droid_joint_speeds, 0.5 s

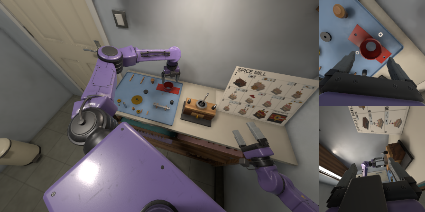R joints 102 71 39 124 96 -41 -93, 490 -147 179, 67 74 0, 0 0 -100, 94. L joints 96 50 70 76 -56 -91 -77, 587 348 102, 1 1 -100, 79 -61 0, 93. Torso joints 810. Base. Head 40 58. Camera 104 45 662, 41 34 -85, 64 -77 0

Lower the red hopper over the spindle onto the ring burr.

[0.00, 0.00, 0.00, 0.00, 0.00, 0.00, 0.00, 0.00, -0.01, 0.00, -0.01, -0.04, 0.01, 0.02, -0.04, 0.01, 0.000, 0.000, 0.000, 0.000, 0.00, 0.00]
